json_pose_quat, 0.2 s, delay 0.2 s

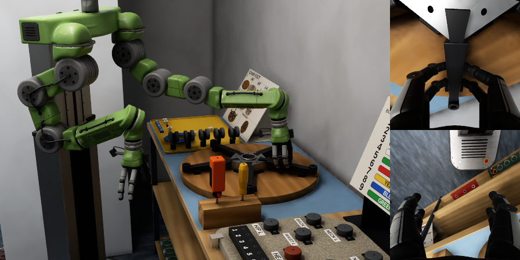R 266 -181 58, 0 0 -100, 0 100 0, 126, tips 18 -74 147, 18 74 147, -18 74 147, -18 -74 147. L 723 178 67, 16 0 -99, 6 100 1, 26, tips 18 21 145, 18 -21 145, -18 -20 146, -18 19 146. Base. Camera 966 -1565 782, -31 90 -32, 95 32 -1
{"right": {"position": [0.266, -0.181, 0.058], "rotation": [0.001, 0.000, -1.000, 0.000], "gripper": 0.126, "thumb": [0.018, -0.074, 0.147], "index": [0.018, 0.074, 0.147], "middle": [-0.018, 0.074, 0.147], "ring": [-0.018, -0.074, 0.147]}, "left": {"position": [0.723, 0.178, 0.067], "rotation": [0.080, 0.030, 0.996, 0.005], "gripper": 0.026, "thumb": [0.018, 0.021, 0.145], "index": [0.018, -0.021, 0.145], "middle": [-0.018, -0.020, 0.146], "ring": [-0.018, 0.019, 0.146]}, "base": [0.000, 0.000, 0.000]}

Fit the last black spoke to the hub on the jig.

{"right": {"position": [0.266, -0.181, 0.059]}, "left": {"position": [0.723, 0.178, 0.061], "gripper": 0.011, "thumb": [0.018, 0.005, 0.139], "index": [0.018, 0.001, 0.136], "middle": [-0.018, 0.003, 0.136], "ring": [-0.018, -0.003, 0.135]}}
